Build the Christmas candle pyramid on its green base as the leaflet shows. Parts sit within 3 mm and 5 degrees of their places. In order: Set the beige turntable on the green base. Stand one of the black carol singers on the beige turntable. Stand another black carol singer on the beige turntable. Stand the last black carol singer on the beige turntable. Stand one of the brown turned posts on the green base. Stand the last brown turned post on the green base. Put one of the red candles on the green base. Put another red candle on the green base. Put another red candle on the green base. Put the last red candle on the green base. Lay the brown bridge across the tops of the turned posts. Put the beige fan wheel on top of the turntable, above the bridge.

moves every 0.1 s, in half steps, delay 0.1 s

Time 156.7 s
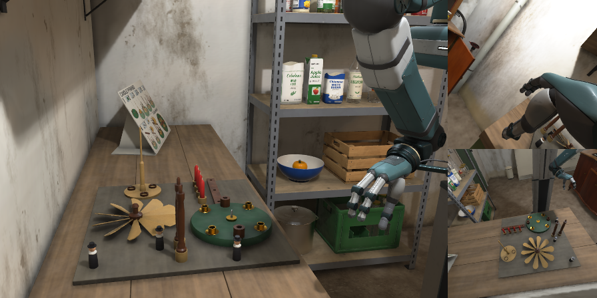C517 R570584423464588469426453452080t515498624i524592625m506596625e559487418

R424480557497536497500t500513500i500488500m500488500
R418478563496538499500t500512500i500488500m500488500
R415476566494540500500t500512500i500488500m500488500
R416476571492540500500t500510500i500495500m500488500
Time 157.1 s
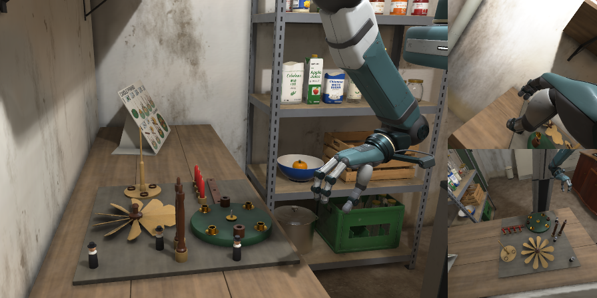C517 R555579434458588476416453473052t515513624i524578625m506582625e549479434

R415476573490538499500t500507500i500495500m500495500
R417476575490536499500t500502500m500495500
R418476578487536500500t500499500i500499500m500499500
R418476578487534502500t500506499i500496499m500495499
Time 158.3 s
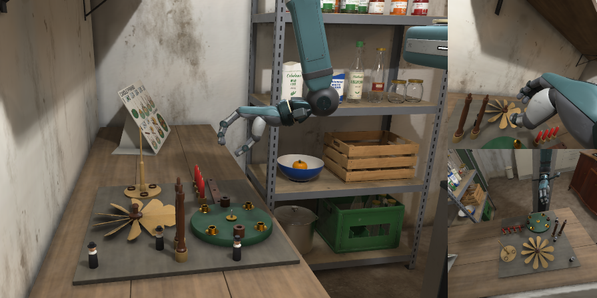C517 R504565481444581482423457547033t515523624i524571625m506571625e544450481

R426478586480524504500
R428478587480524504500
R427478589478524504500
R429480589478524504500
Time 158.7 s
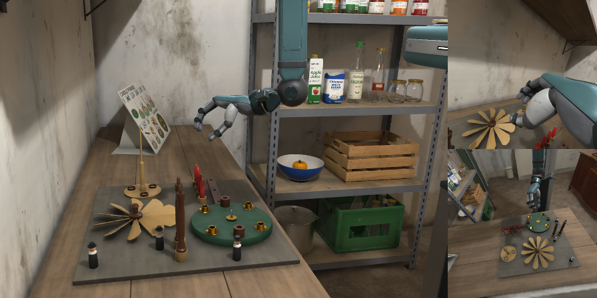C517 R488561498438576481434463566033t515523624i524571625m506571625e547445489

R430480587478522504500
R430480587478522504500
R429480589476522503500
R431480590476522503500
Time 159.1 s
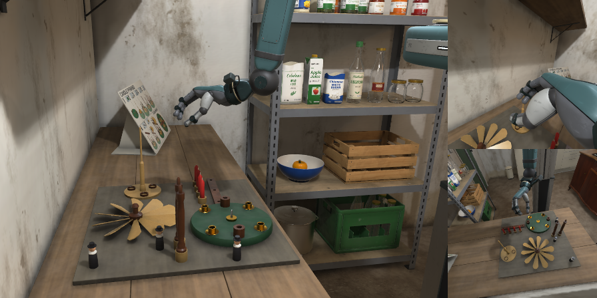C517 R473556515433571478447474581033t515523624i524571625m506571625e549444496

R431480590478520504500
R432482588478520504500
R434484587479520502500
R437482585479518502500
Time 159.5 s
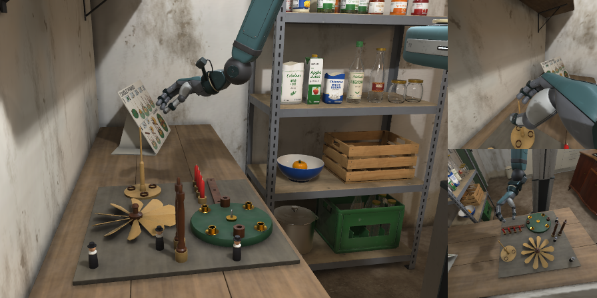C517 R458552533428565477460488591033t515523624i524571625m506571625e550447501

R446484576483516501500
R457488558487512502500
R473494540491508502500
R484496526
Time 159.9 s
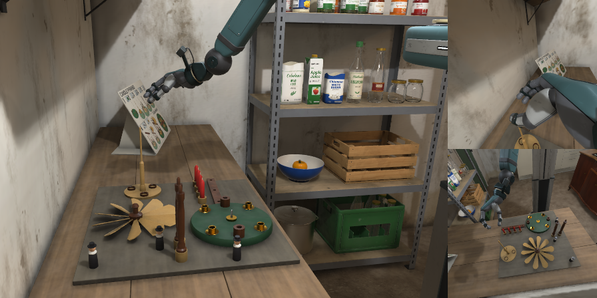C517 R447549546425562476469499595033t515523624i524571625m506571625e550454506

R491496516498502499500
hold
hold
hold
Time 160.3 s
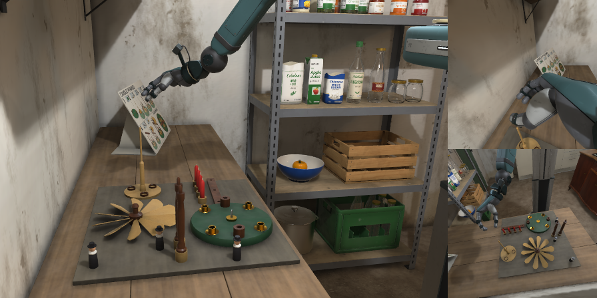C517 R445549549425562477471500596033t515523624i524571625m506571625e550456507

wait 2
R500506500
R500516500e500516500
R500528500e500528500
R500536500e500538500
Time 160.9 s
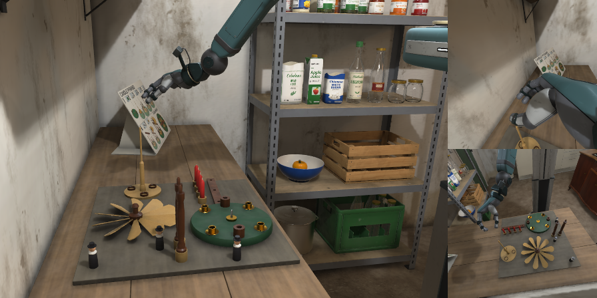C517 R445551549425562477471500596033t515523624i524571625m506571625e550458507

R500544500e500544500
R501554498e500552500
R500554500e498554499
R500552500e500552500
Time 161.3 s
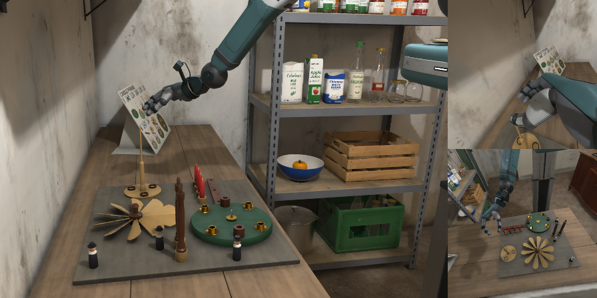C517 R445561549425562477471500596033t515523624i524571625m506571625e550467507

R500546500e500548500
R500548500e500548500
R500542500e500544500
R500544500e500544500
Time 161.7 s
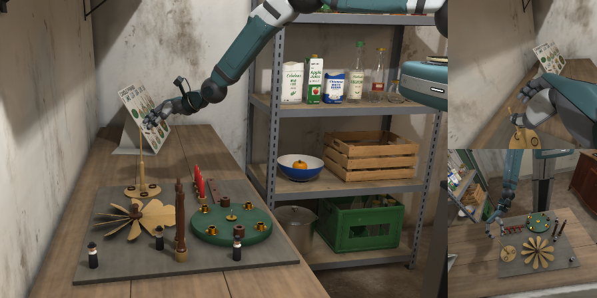C517 R445571549425562477471500596033t515523624i524571625m506571625e550477507

R500542500e500542500
R500540500e500540500
R500536500e500538500
R500542500e500542500
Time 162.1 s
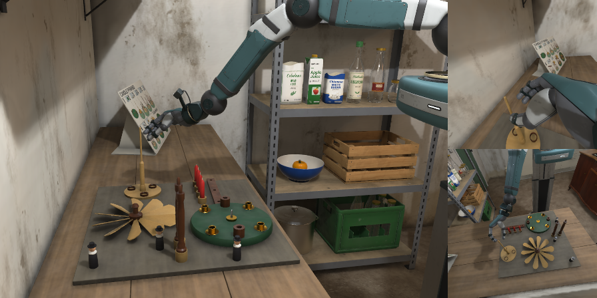C517 R445580549425562477471500596033t515523624i524571625m506571625e550486507

R500540500e500542500
R500542500e500542500
R500542500e500542500
R500538500e500540500
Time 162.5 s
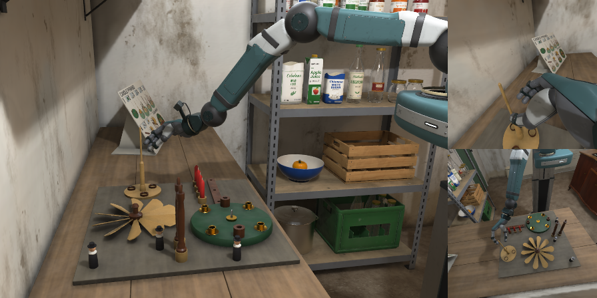C517 R445589549425562477471500596033t515523624i524571625m506571625e550494507

R500542500e500542500
R502540501e500542500
R500542500e500544500
R500544500e500544500
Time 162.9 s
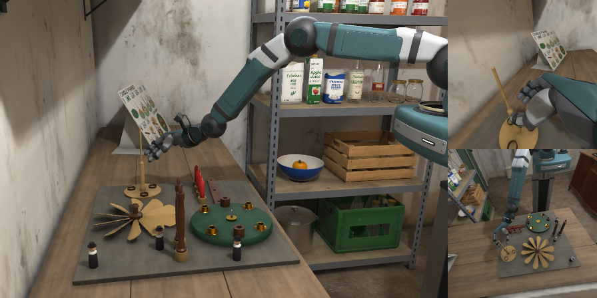C517 R445597549425562477471500596033t515523624i524571625m506571625e550503507

R500540500e500542500
R500530500e502534501
R500520500
hold
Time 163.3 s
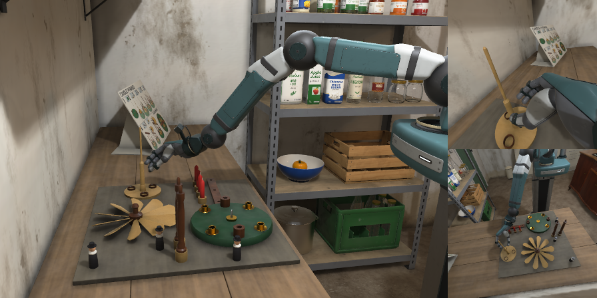C517 R445604549425562477471500596033t515523624i524571625m506571625e550511507

hold
R502504501
hold
hold
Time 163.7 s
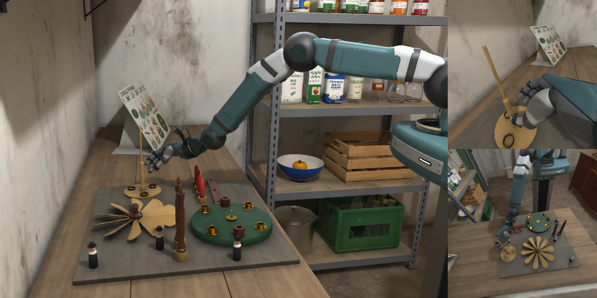C517 R445605549425562477471500596033t515523624i524571625m506571625e550512507

R491516495t500502500i500498500m500498500
R481532492499498502500t500503500i500499500m500499500
R476542491t500504500i500496500m500496500
R478540491502498501500t500502500i500499500m500499500
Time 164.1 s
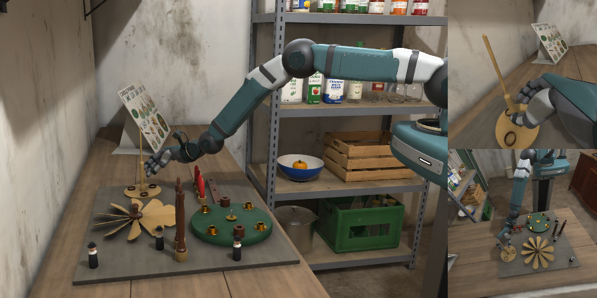C517 R443609548425561476470500595030t515525624i524570625m506570625e550516506

R483532493502498501500t500502500i500499500
R489520497t500499500
R494510498t500502500i500499500m500499500
R498504499500500500500t499500500i499500500m501500500
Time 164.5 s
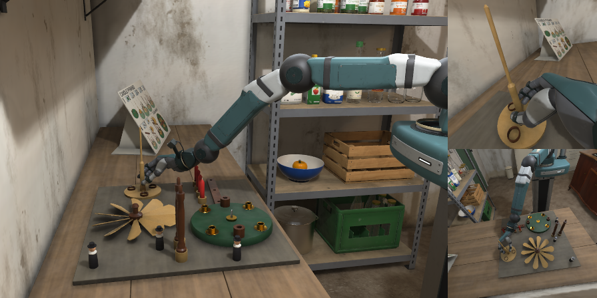C517 R439615547425561475468500595027t515526624i524568625m506569625e549525505

Rt500502500i500499500m500499500
Rt500503500i500496500m500496500
hold
Rt500503500i500496500m500496500
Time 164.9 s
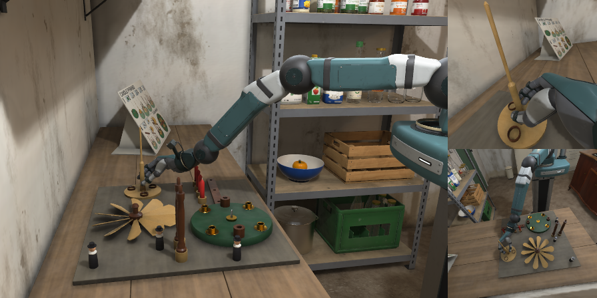C517 R439615547425561475468500595023t515529624i524566625m506566625e549526505

Rt500503500i500495500m500496500
Rt500503500m500496500
Rt500503500i500495500m500496500
Rt500503500i500495500m500496500
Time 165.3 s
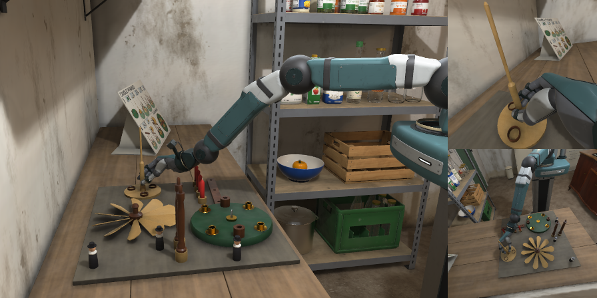C517 R439615547425561475468500595014t516532624i524561625m506562625e549526505

Rt500503500i500495500m500496500
Rt500499500m500495500
Rt500501500i500499500m500500499
Rt500504499i499499499m500500499
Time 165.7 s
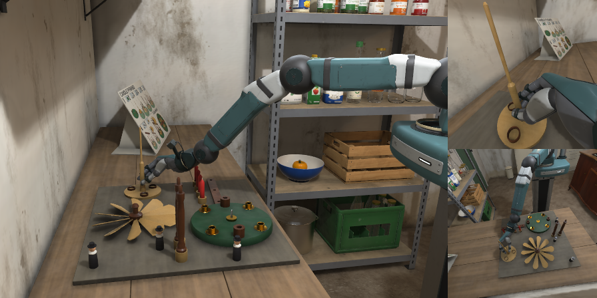C517 R439615547425561475468500595010t515532624i524557626m506558626e549526505

Ri499498499m500500499
Rt500505499m500499500
hold
hold
R503480497t500503499
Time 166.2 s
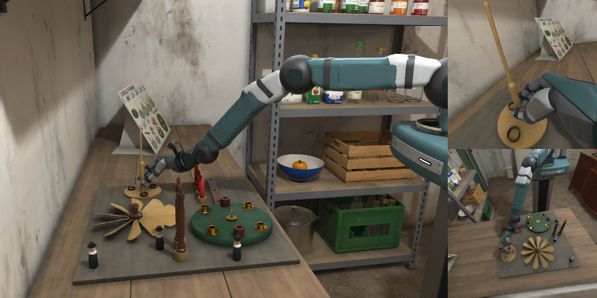C517 R439615547425561475468500595010t515533624i524557626m506559625e549526505

R509460490
R529448467499498502500
R554454439501496502500
R571460423501494502500
